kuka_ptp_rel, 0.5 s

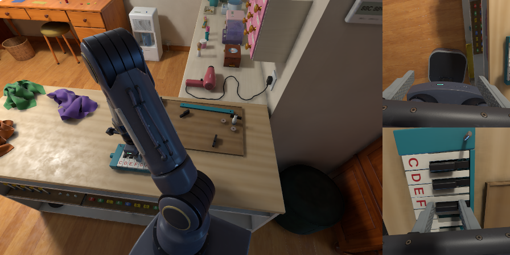R joints 4 34 -31 117 -3 23 -42, 356 -370 826, 0 -1 -100, 26 -97 1, 42. L joints -37 18 3 86 -16 89 42, 375 43 1175, 0 0 -100, 0 -100 0, 110. Torso joints 528. Base. Head -68 52. Camera 0 -71 1535, 23 -57 -79, -93 -37 0

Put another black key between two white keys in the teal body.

R: PTP_REL {A1 4.24, A2 -8.34, A3 -3.92, A4 -4.70, A5 0.08, A6 10.48, A7 -0.97}
R: GRIP(46.8)
